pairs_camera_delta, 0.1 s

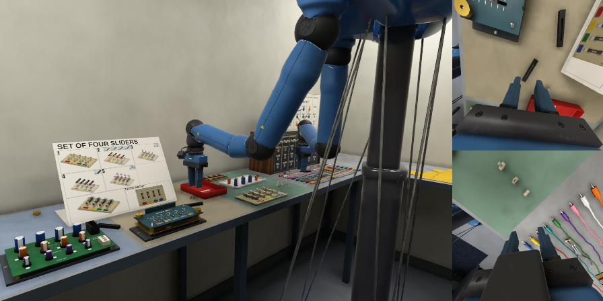R 404 96 1519, -5 99 15, -15 -15 98, 42. L -125 135 1150, -2 99 15, -75 -12 65, 30. Base. Camera 408, 2 -99 -15

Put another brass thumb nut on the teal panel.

R: position x=+46 y=-4 z=+29 rotation rx=+1.6 ry=-10.8 rz=-2.9 | L: position x=+0 y=+0 z=+0 | base forward=+0 left=+0 turn_left=+0.0
